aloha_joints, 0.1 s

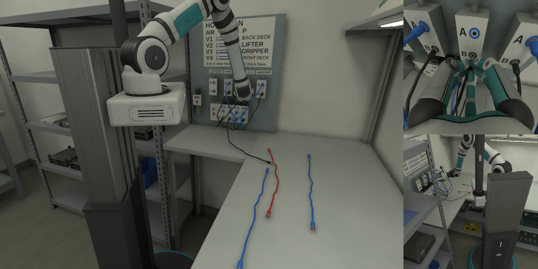R joints -42 51 105 137 54 -21, 485 571 264, 21 93 -30, 55 -37 -75, 11, tips 0 -13 147, 13 -4 147, 8 11 147, -9 11 147, -12 -4 147. Torso joints 895. Base. Camera 224 -713 530, 1 93 -37, 100 -2 -2
[-0.737, 0.895, 1.825, 2.399, 0.936, -0.368, 0.07, 0.000, -0.013, 0.147, 0.013, -0.004, 0.147, 0.008, 0.011, 0.147, -0.009, 0.011, 0.147, -0.012, -0.004, 0.147, 0.895, 0.000, 0.000, 0.000]

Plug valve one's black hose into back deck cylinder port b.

[-0.748, 0.914, 1.784, 2.410, 0.924, -0.363, 0.05, 0.000, -0.012, 0.147, 0.012, -0.004, 0.147, 0.007, 0.010, 0.147, -0.010, -0.002, 0.143, -0.011, 0.011, 0.144, 0.895, 0.000, 0.000, 0.000]
